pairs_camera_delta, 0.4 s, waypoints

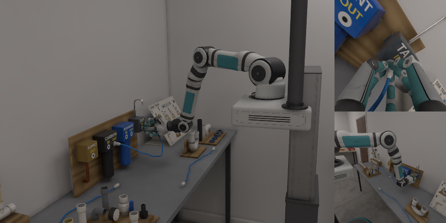R -123 96 1953, -89 9 45, 44 -14 89, 9, tips 0 -13 146, 12 -4 141, 8 9 146, -6 11 145, -13 -5 146. Base. Camera 711, -4 -98 -22

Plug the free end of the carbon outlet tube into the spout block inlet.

position x=-8 y=-2 z=+2 rotation rx=-0.4 ry=+1.2 rz=-0.7 grip=+2 thumb thumb_x=+0 thumb_y=+21 thumb_z=-14 index index_x=-15 index_y=+6 index_z=-11 middle middle_x=-19 middle_y=-24 middle_z=-22 ring ring_x=+15 ring_y=-24 ring_z=-21 little little_x=+27 little_y=+10 little_z=-21 | base forward=+0 left=+0 turn_left=+0.0
